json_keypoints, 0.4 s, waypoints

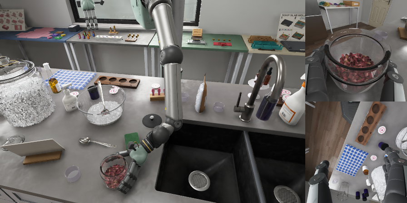R 409 -30 1296, 0 0 -100, 0 100 0, 126, tips 0 -75 145, 23 74 147, 0 74 147, -23 74 147. L 441 788 940, 90 26 -35, 27 -96 -1, 126, tips 0 76 145, 23 -74 147, 0 -74 147, -23 -75 146. Base. Camera 403 1209 1597, -22 -76 -62, -95 30 -3
{"right": {"points": [409.6, -29.8, 1415.8, 409.5, -103.0, 1295.9, 409.4, 43.1, 1295.7], "thumb": [0.0, -75.3, 145.1], "index": [23.0, 73.6, 146.7], "middle": [0.0, 73.6, 146.7], "ring": [-23.0, 73.6, 146.7]}, "left": {"points": [333.4, 757.3, 982.5, 461.2, 717.7, 939.5, 421.6, 858.4, 940.7], "thumb": [0.0, 75.7, 144.9], "index": [23.0, -74.1, 146.5], "middle": [0.0, -74.1, 146.5], "ring": [-23.0, -75.0, 146.1]}, "base": [0.0, 0.0, 0.000]}

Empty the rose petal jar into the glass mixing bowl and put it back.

{"right": {"points": [410.2, -29.0, 1415.7, 410.1, -102.1, 1295.7, 410.1, 44.0, 1295.6]}, "left": {"points": [333.8, 757.5, 979.8, 460.8, 719.5, 937.5, 423.1, 855.2, 936.8], "thumb": [0.0, 70.5, 144.9], "index": [23.0, -68.8, 146.6], "middle": [0.0, -68.8, 146.6], "ring": [-23.0, -68.9, 146.2]}, "base": [0.1, 0.0, 0.000]}
